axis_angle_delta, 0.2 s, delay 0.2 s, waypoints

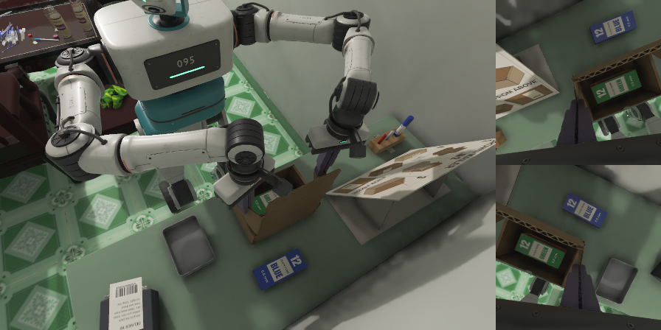R 523 -27 191, 5 1 -100, 24 -97 0, 2. L 531 207 192, 6 -1 -100, -29 -96 0, 2. Base. Camera 720 -167 792, -43 29 -86, 50 87 5

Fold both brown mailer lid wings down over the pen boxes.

right position: -0.5 1.2 -0.2; rotation: 0.02 -0.11 -0.99 11.8; gripper: 0.0
left position: -0.5 -1.2 -0.1; rotation: -0.03 -0.09 1.00 11.8; gripper: 0.0
base: 0.0 0.0 0.0
